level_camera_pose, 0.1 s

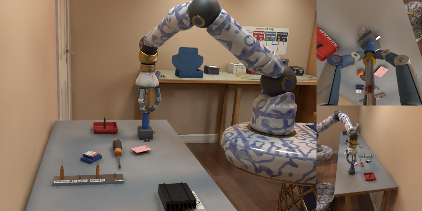R -31 333 1263, 1 100 0, 60 0 -80, 25, tips 0 -20 146, 18 10 147, -18 11 147. Base. Camera 458, 1 25 97, 100 -5 0
R492583566501600500560500420025t500500500i500500500m500500500 B500500500

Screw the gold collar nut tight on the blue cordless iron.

R492583566501600500560500420030t500497500i503501500m498501500
